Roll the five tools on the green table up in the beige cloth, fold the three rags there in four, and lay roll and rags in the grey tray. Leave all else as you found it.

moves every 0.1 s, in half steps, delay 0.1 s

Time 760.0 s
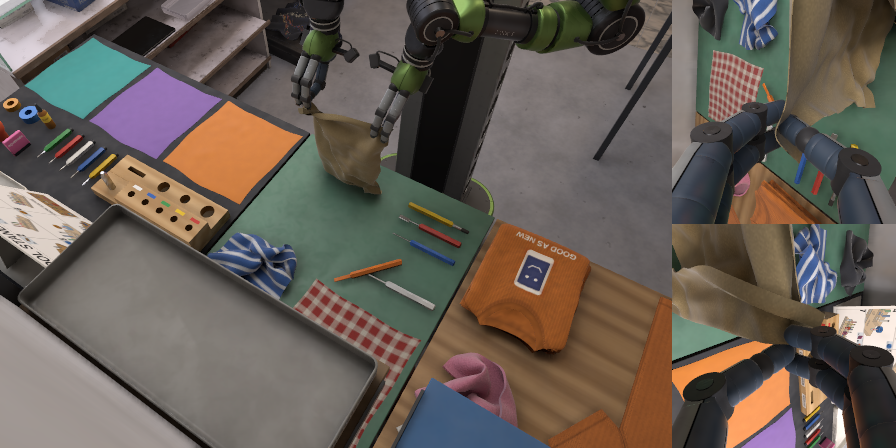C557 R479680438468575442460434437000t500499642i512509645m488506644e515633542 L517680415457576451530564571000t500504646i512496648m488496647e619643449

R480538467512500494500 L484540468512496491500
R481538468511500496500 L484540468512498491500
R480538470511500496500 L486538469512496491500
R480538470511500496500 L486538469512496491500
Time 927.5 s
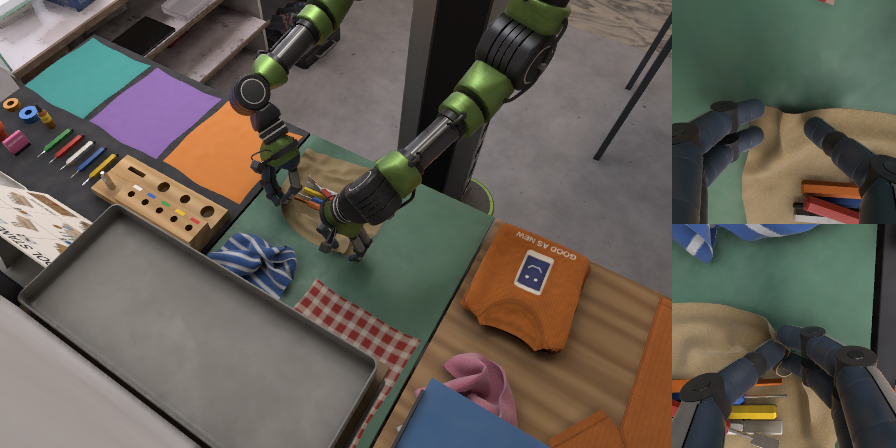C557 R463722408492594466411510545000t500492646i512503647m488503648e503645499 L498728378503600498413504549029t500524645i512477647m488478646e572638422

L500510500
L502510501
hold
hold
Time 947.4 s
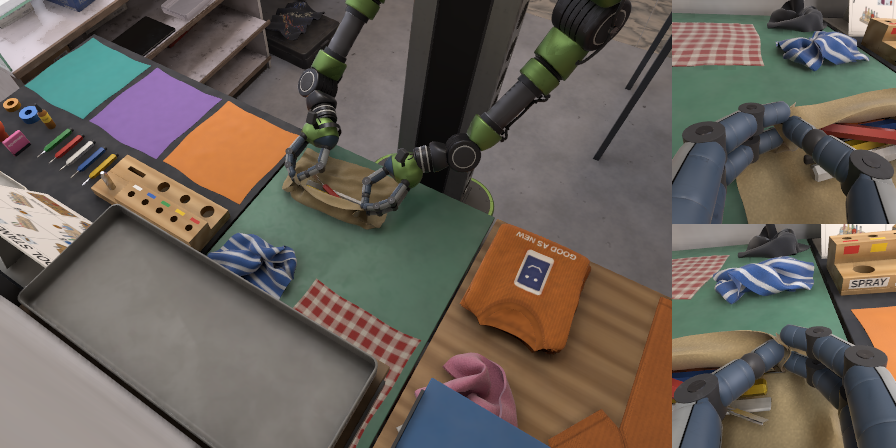C557 R471722424452528417414499550009t500486645i512512646m488512646e522641518 L511722401430528435432501573009t500514644i512489646m488487646e614643453

Rt500495500i500506500m500506500 Lt500505501
Lm500498500
hold
R500500503
L502498501
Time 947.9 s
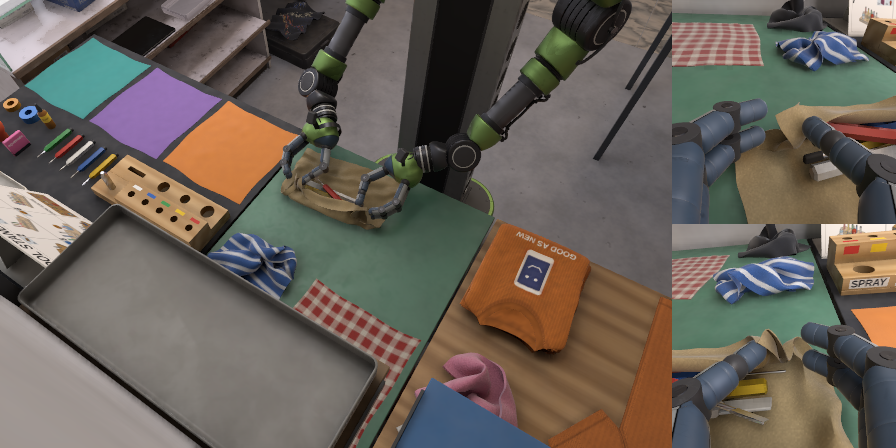C557 R471722424452528417414499550026t500478645i512521647m488521647e522641518 L511722401430528435432501573026t500522646i512479646m488479646e614643453

R500498503
hold
R502498501 L502498501
L500498503
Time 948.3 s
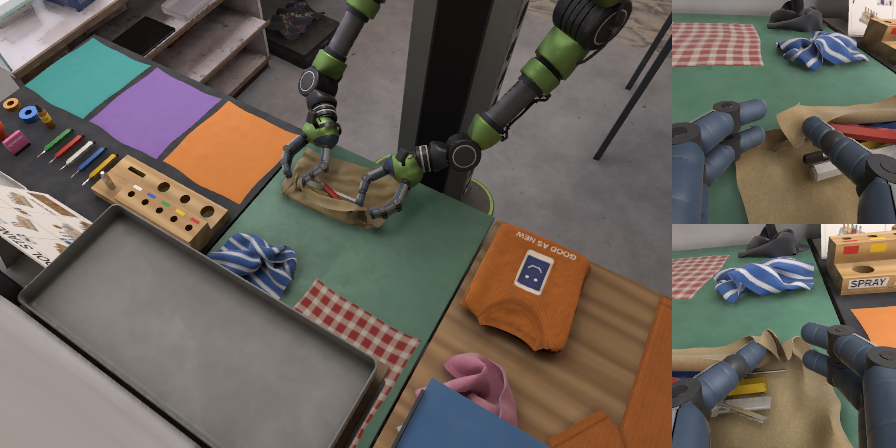C557 R471722424452528417414499550026t500478645i512521647m488521647e523640518 L512722401430528435432501573026t500522646i512479646m488479646e614643453

hold
hold
L502500501
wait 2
R500494500 L500494500
R500482500e500484500 L500482500e500484500
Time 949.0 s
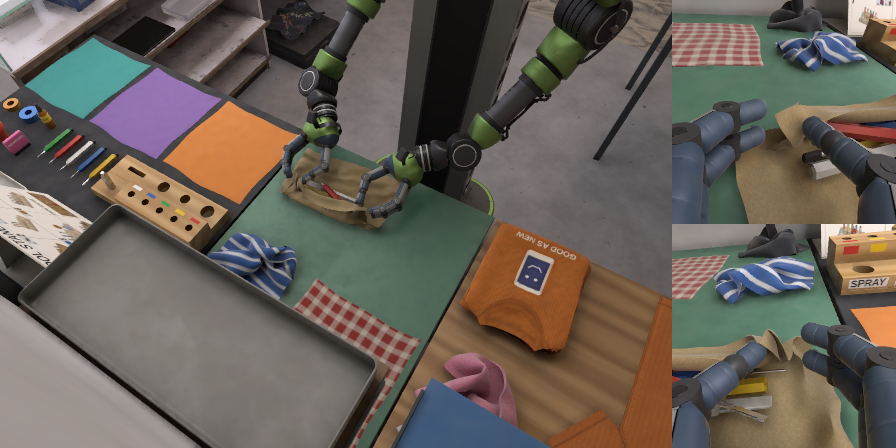C557 R471722424452528417414499550026t500478645i512521647m488521647e523640518 L512722402430528435432501573026t500522646i512479646m488479646e615643454

R500468500e500468500 L500468500e500468500
R500462500e497460498 L502462501e497458498
R500470500e497468498 L500470500e498468499
L500484500
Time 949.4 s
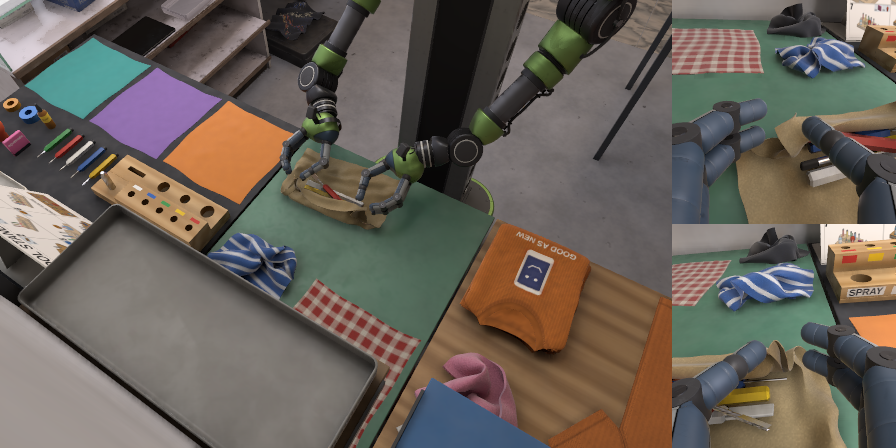C557 R471717424452528417414499550026t500478645i512521647m488521647e523635518 L512716402430528435432501573026t500522646i512479646m488479646e615638454

hold
hold
hold
hold
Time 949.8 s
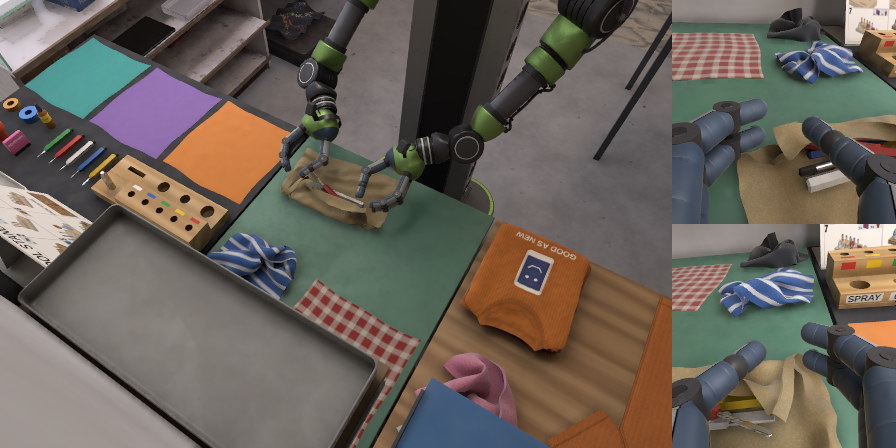C557 R471716424452528417414499550026t500478645i512521647m488521647e523634518 L512715402430528435432501573026t500522646i512479646m488479646e615637454

R494488488504500498500t500498500i500502500m500502500 L490488490505498494500t500502499i500498500m500498500
R488478476509500494500t500490500i500510500m500510500 L479478479511494488500t500510499i500490500m500490500
R484472468513498492500t500488500i500512500m500512500 L471472473514492485500t500512500i500488500m500489500
R486478469514498491500 L472476474516492485500t500509500
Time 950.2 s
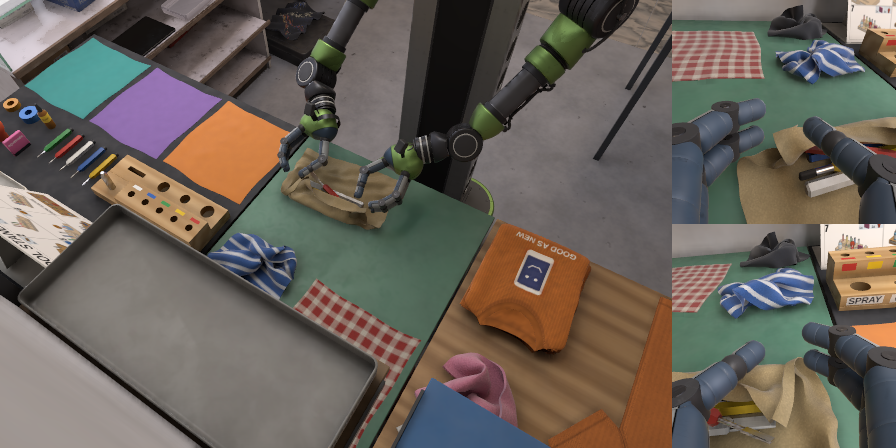C557 R470714422452532418414499550036t500473646i512526647m488526647e522634520 L510713400432533435431501572036t500527645i512474646m488474646e615637454

R489486472520498487500m500505500 L476484479520492483500m500495500
R493492477524498485500 L479490481525492481500
R494494478528498483500 L481494485526490479500
R495494481529500485500 L482496487526490479500
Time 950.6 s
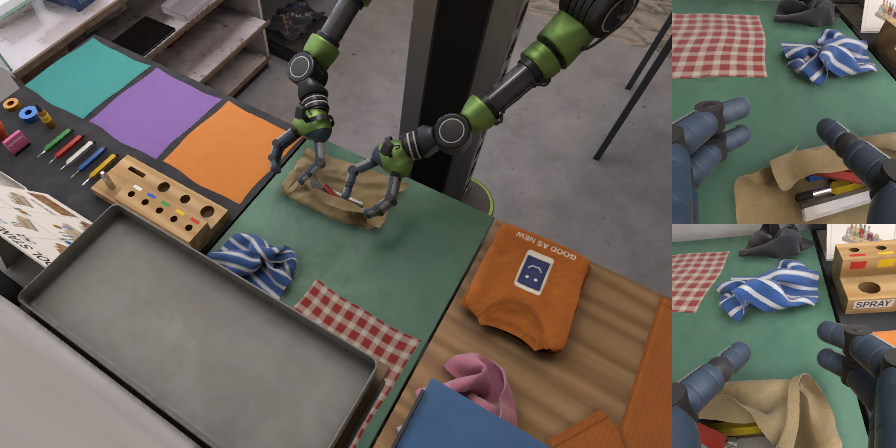C557 R468712417456545422413500549050t500466645i512533647m488533647e521634521 L505711396439548437428500569049t500534645i512467646m488467646e615637454

R495494481530500483500 L484496488527492481500
R496496482530500483500 L484496488527492481500
R496498482530500483500 L487498488529492479500
R499498482530500483500 L486500489529490479500
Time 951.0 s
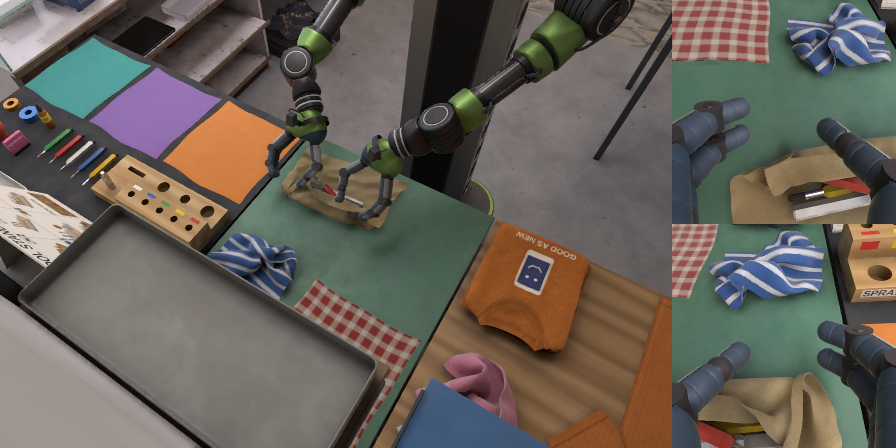C557 R467711414461560430413500549050t500466645i512533647m488533647e519634520 L503711394447562442425498566049t500534645i512467646m488467646e612637453

R499498482530500483500 L486500489529490479500
R500498483530500483500 L487500490529490479500
R499500484530500483500 L487500490526492479500
R501500486530500483500 L489500492526492479500
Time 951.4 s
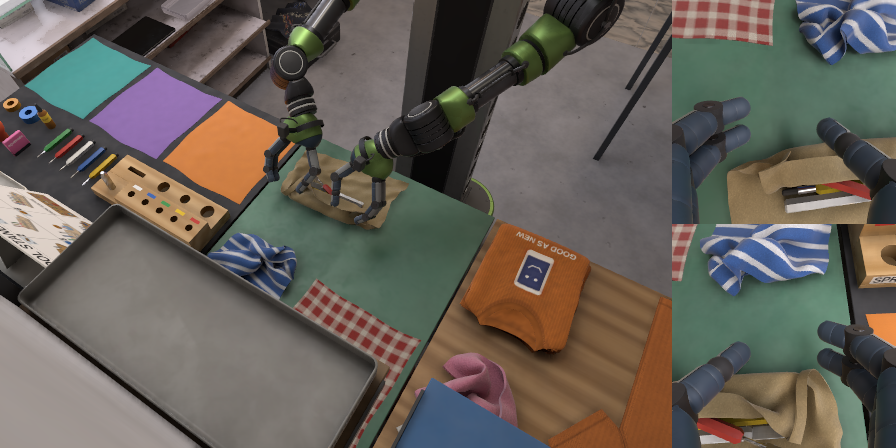C557 R467712411469577444413500549050t500466645i512533647m488533647e514636516 L500711392460578452421497561049t500534645i512467646m488467646e605638449

R502500484530500483500 L489502494527492481500
R504500485530502483500 L489500494527492481500
R504502485530502483500 L492502494529492479500
R504502488532500481500 L492504494527492478500
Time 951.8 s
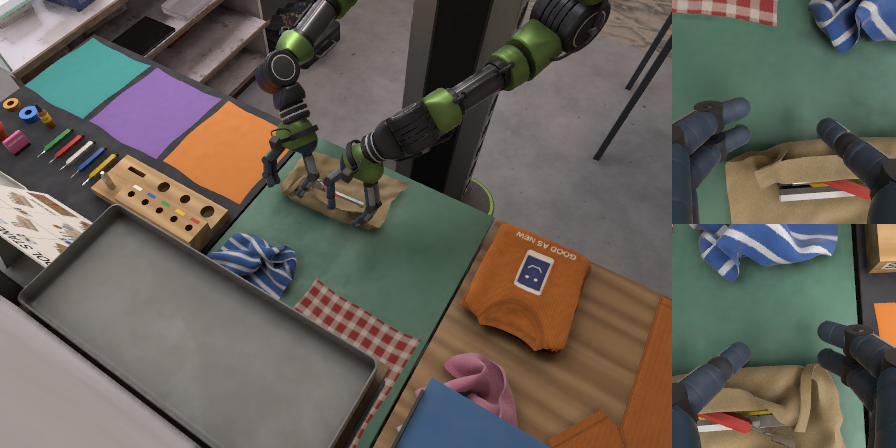C557 R467712408477588459413500549050t500466645i512533647m488533647e508638509 L498712391472589464418497556049t500534645i512467646m488467646e598639444

R506504489532500481500 L492506494529490479500
R506504489530500483500 L492506497527492481500
R508506489530500483500 L494506498527492481500
R509506492529500485500 L496506499525492481500
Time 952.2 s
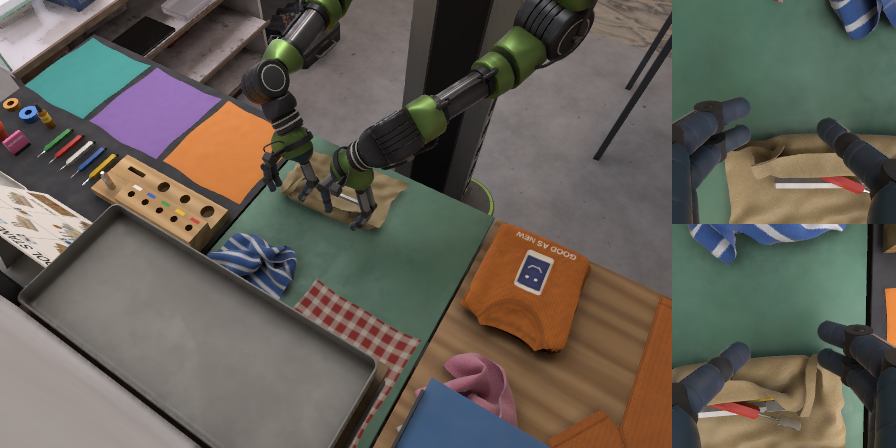C557 R468714407486596477413500549050t500466645i512533647m488533647e503639499 L497714390485597479414498552049t500534645i512467646m488467646e589638439

R508504493521500489500 L497504500518494486500
Lt500502500
hold
Rt500497500
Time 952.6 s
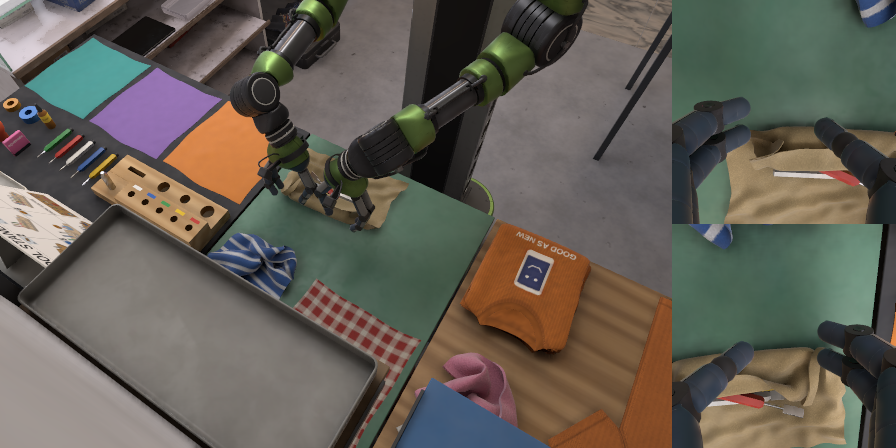C557 R469715406493599488413500549048t500468646i512533647m488533647e500639494 L497715390492599488413499549047t500532645i512467646m488467646e586637436

Rt500496500 Lt500504500
R504498501 L496500502
R496498502t500495500 L495508504t500505500
R489498502 L492518507500500497500
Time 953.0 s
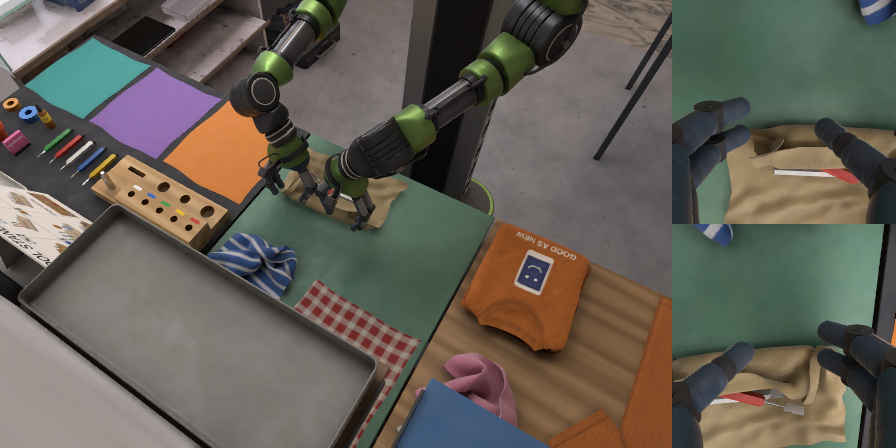C557 R469715406493599488413500549048t500468646i512533647m488533647e499639494 L497715390492599489413499549048t500533645i512467646m488467646e585637436

R485498504t500495500 L493524510501500496500
R485498504t500496500 L496524512502500497500
R486498505 L499522512502500497500
R489498504t500501500 L503520512t500498500
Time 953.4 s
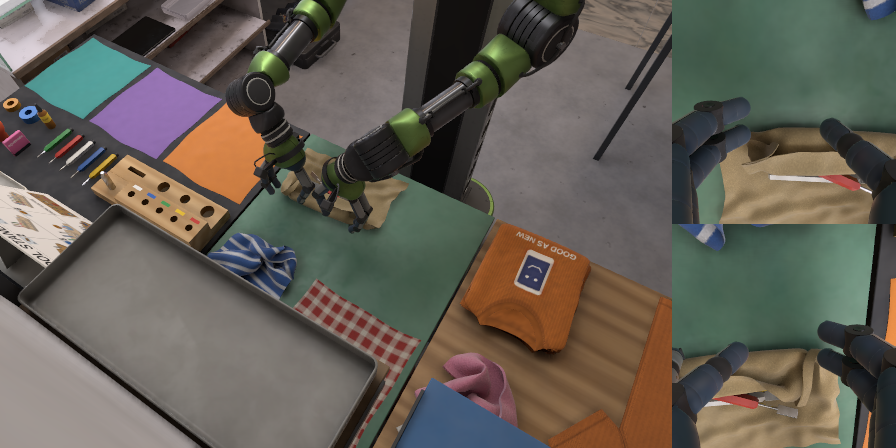C557 R466715406493599488413500549053t500463646i512533647m488533647e499639493 L496718392494599490413500549052t500537645i512467646m488467646e583637434

Rt500503500 L506522512501500498500
L509520512
L509518514
L511514516
